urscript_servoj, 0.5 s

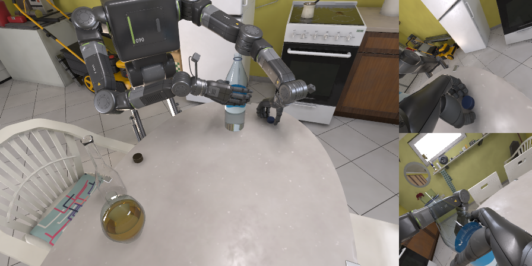R joints 46 5 -58 91 -134 34 -109, 451 231 916, -26 90 -34, 96 28 -1, 96, tips 15 -12 123, 21 104 125, 4 106 125, -13 106 121, -27 102 103. L joints 75 27 -85 32 -95 110 1, 503 375 747, 0 0 -100, 100 -5 0, 46, tips 15 -16 125, 20 -78 126, 4 -77 125, -13 -78 122, -27 -80 109. Torso joints 254. Camera 1121 -207 1376, -71 28 -65, 41 91 -7
servoj([0.7997, 0.0910, -1.0189, 1.5881, -2.3307, 0.5906, -1.9097]) # right
rq_move(0) # right
set_thumb([0.015, -0.012, 0.123]) # right
set_index([0.021, 0.104, 0.125]) # right
set_middle([0.004, 0.106, 0.125]) # right
set_ring([-0.013, 0.106, 0.121]) # right
set_little([-0.027, 0.102, 0.103]) # right
servoj([1.3034, 0.4767, -1.4786, 0.5524, -1.6585, 1.9234, 0.0255]) # left
rq_move(132) # left
set_thumb([0.015, -0.016, 0.125]) # left
set_index([0.020, -0.078, 0.126]) # left
set_middle([0.004, -0.077, 0.125]) # left
set_ring([-0.013, -0.078, 0.122]) # left
set_little([-0.027, -0.080, 0.109]) # left
set_torso([0.254])

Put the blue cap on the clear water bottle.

servoj([0.7990, 0.0857, -1.0193, 1.5847, -2.3366, 0.5922, -1.9074]) # right
rq_move(1) # right
set_index([0.021, 0.105, 0.125]) # right
set_middle([0.004, 0.096, 0.125]) # right
set_ring([-0.013, 0.094, 0.121]) # right
set_little([-0.027, 0.093, 0.108]) # right
servoj([1.3024, 0.4720, -1.4799, 0.5430, -1.6597, 1.9205, 0.0208]) # left
rq_move(180) # left
set_thumb([0.015, -0.027, 0.125]) # left
set_index([0.021, -0.067, 0.126]) # left
set_middle([0.004, -0.067, 0.125]) # left
set_ring([-0.013, -0.068, 0.122]) # left
set_little([-0.027, -0.071, 0.109]) # left
